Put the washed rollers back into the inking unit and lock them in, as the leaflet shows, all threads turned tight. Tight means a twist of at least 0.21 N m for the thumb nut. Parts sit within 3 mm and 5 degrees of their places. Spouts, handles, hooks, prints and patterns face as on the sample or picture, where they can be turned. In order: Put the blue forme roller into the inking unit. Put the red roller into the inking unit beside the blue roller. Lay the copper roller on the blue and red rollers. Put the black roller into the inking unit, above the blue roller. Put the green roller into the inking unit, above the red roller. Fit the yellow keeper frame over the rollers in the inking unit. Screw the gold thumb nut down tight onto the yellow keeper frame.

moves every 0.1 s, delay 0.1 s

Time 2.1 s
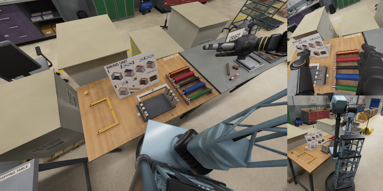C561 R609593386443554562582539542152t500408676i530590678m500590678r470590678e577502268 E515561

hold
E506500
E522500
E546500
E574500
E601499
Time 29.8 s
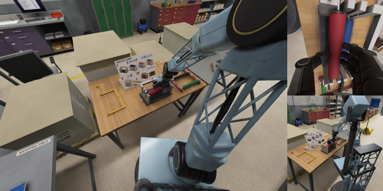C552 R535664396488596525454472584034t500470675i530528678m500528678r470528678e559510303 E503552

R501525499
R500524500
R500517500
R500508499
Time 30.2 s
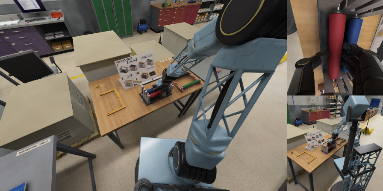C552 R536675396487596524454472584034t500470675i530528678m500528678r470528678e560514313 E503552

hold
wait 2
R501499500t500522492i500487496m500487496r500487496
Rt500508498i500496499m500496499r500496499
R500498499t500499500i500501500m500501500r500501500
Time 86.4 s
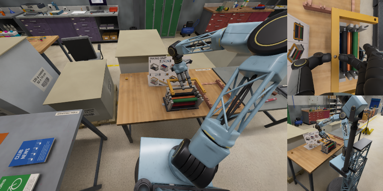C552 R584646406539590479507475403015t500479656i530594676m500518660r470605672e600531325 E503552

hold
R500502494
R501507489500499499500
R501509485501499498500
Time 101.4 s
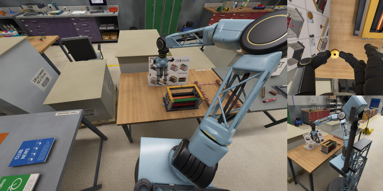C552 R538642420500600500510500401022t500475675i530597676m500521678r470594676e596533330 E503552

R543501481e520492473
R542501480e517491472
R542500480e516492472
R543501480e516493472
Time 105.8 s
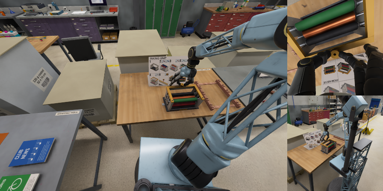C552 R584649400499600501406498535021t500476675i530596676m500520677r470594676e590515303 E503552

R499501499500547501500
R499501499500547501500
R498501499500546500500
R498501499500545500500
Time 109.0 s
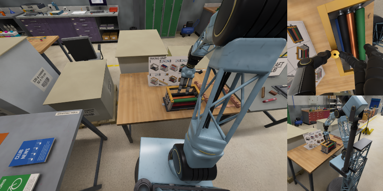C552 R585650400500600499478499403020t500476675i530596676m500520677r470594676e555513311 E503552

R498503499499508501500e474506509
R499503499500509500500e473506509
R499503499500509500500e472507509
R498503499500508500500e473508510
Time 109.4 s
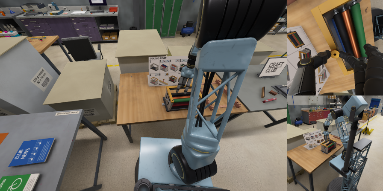C552 R585649400499600499465499406020t500476675i530596676m500520677r470594676e545514314 E503552

R498503499499505500500
hold
hold
R500500500500500500500
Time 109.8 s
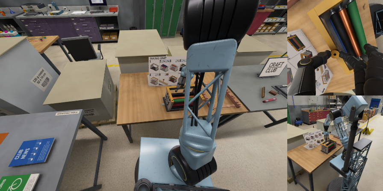C552 R585649400499600499458498409020t500476675i530596676m500520677r470594676e538516316 E503552

hold
hold
hold
R499502499500498500500t500526489i500499500m500460479
R498503499500497500500t500512496m500481493e494502502
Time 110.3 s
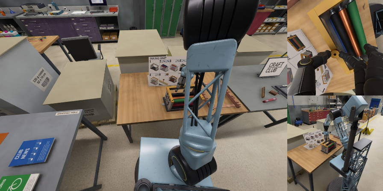C552 R585649400499600499458498409021t500476675i530596676m500520677r470594676e538516316 E503552

R498503499500497500500t500499500i500501500m500499500e492503503
R498503499500496500500i500501500m500501500e493503503
R499503499500494500500
R500502499499490500500t500501500m500501500
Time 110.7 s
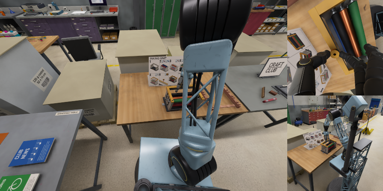C552 R584649400499600499462499407024t500474675i530596676m500521678r470594676e536517316 E503552

R500501499500481500500t500499500m500501500
R500500499500472500500t500496500i500505497m500506500r500506497e513495495
R500500499500462500500t500494500i500516491m500508500r500516491
R500499500500455500500t500494500i500517490m500506500r500517491
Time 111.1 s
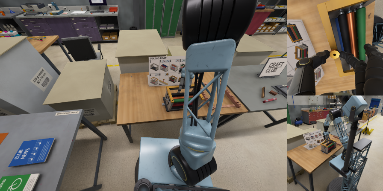C552 R584650400500600498487498401029t500471676i530597676m500523678r470595676e539516316 E503552

R499499501500453500500t500497500i500516490r500516490
R500499500501453499500t500501500i500514490r500513491
R501500500501453500500i500511491r500512491
R500500500500454500500i500508494r500509493
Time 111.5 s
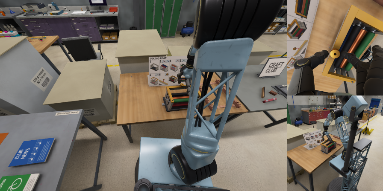C552 R584650400501600498551498414039t500467676i530617664m500529678r470615665e544514313 E503552

R500499500500454500500r500506495
R499499500500453500500
R500499500500453500500
R500500500500454500500
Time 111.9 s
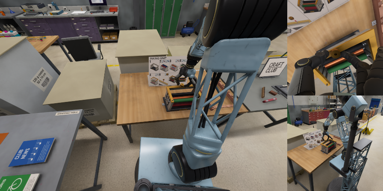C552 R584650400502600499594498466037t500469676i530624657m500529678r470624657e550513311 E503552

R500500500500455500500
R500500499500455500500
R500500500500456500500
R501500500500456500500
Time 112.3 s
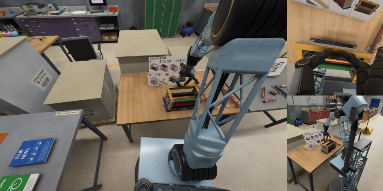C552 R584650400502600500595498532037t500469676i530624657m500529678r470624657e554512310 E503552

R501500500500456500500
R500500500500455500500
R500500500500455500500
R500499500500456500500
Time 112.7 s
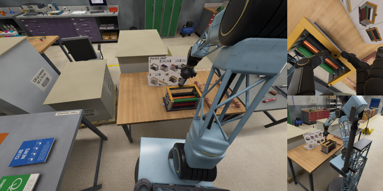C552 R584650400501600501556498583037t500469676i530624657m500529678r470624657e558512308 E503552

R500499499500456500500
R500500500500455500500
R500500500500455500500
R501500500500456500500
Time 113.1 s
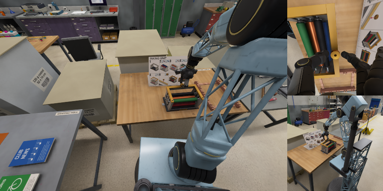C552 R584650400500600502494498600037t500469676i530624657m500529678r470624657e563511307 E503552

R501499500500456500500
R500500500500456500500
R500500500500455500500
R500500500500455500500
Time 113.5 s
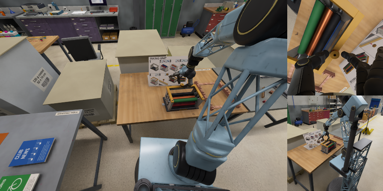C552 R584650400499600501435498576037t500469676i530624657m500529678r470624657e567512307 E503552

R500500500500456500500
R500500500500456499500
R500500500500455499500
R500500500500455500500
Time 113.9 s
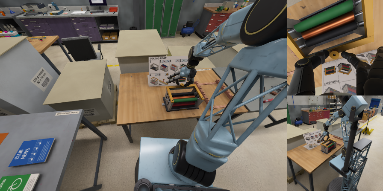C552 R584650400498600501402498521037t500469676i530624657m500529678r470624657e571512306 E503552

R501500500499455500500
R500500500499454500500
R500500500500453500500
R500500500500453500500
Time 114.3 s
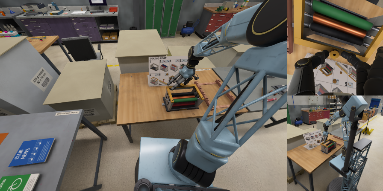C552 R584650400498600499410498456037t500469676i530624657m500529678r470624657e575513306 E503552

R500500500500454499500
R499500501500454500500
R500500500500458500500
R501500500500470500500
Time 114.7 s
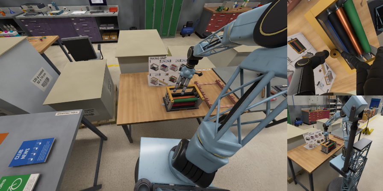C552 R584650400499600498458498409037t500469676i530624657m500529678r470624657e580513306 E503552

R500500500500482500500e511502498
R499500500500488500500e517504498
R500500499500489500500e526506496
R500500500500489500500e532509496
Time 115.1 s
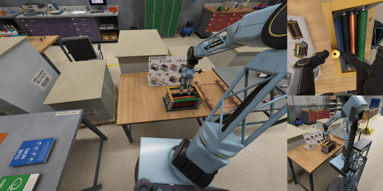C552 R584650400500600498491498400037t500469676i530624657m500529678r470624657e585514305 E503552

R500500500500489500500e535511496
R500500500500489500500e536513497
R500500500500488500500e537514497
R500500500500488500500e537517498
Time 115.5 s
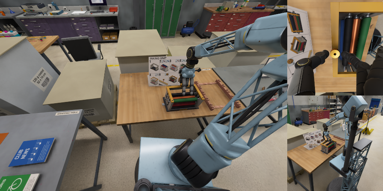C552 R584650400500600498507498400037t500469676i530624657m500529678r470624657e599519304 E503552

R500500501500492500500e527513498
hold
R500500500
hold
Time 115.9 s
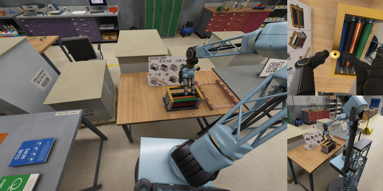C552 R584650400501600498519498402037t500469676i530624657m500529678r470624657e609523303 E503552

hold
hold
R500500500500501500500t500502500m500498500e504502500
R500500500500502500500t500505500m500495500e507503499
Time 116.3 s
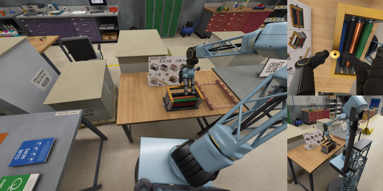C552 R584650400501600498519498402037t500469676i530624657m500529678r470624657e609523303 E503552

R500500500500504500500t500508500m500491500e504502499
R500500500500506500500t500510500m500489500
R500499500500513500500t500506498i500498501m500490497r500498502
R500500500500521500500t500516494i500495504m500474489r500493506
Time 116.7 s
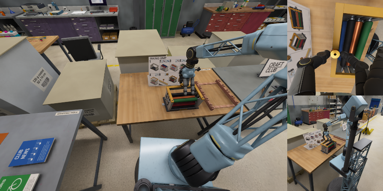C552 R584650400500600498513498401026t500474676i530624657m500524678r470624657e611524303 E503552

R500500500500534500500t500526487i500493506m500459477
R500500500501545500500t500528486i500492506m500458476r500492506
R499499500501549500500t500530486i500492506m500457476r500492506
R499498499501549501500t500529487i500492506r500492506
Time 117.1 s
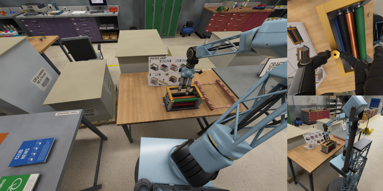C552 R584650400500600498468498405021t500477675i530618663m500521677r470618663e604521303 E503552

R499499499500549501500i500492505r500492505
R499499499500549500500i500492505r500492505
R499499499500549500500i500492505m500458477r500492505
R499499499501548500500i500492505r500492505
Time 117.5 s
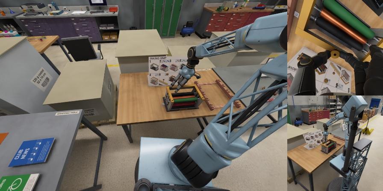C552 R584650400498600499413498450021t500476675i530608670m500521677r470608669e594517303 E503552

R499499499501547500500i500492505r500492505
R499499499500546500500
R498499499500546501500
R498499499500547501500
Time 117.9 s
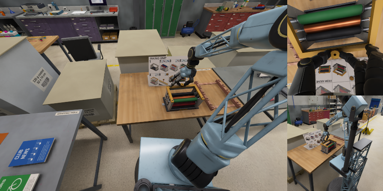C552 R585650400498600501401498517021t500476675i530599675m500521677r470599675e587514304 E503552

R498499499500547500500r500500499
R498499499500546500500
R498499499500546500500
R498499499500545500500i500500499r500497501e490497500
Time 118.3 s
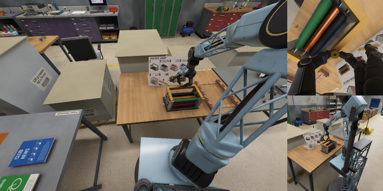C552 R585650400499600501434498575021t500476675i530598676m500521677r470597675e580513304 E503552

R498499499500545500500
R498499499501545501500
R498499500501545501500i500497501
R498499500500545500500
